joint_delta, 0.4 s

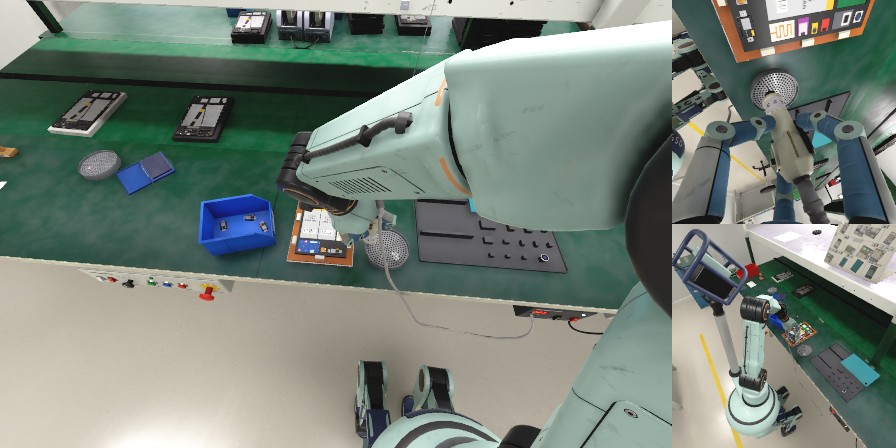R joints -42 10 117 -42 58 108, 356 171 150, 26 -39 -89, 72 -53 44, 30, tips 0 -20 145, 21 12 145, -22 14 146. Torso joints 160. Base. Head 5 58. Camera 50 216 636, 53 5 -85, 9 -100 0

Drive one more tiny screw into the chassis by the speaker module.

R580466568466432473486t500501500i494495497m508493496 B500500500
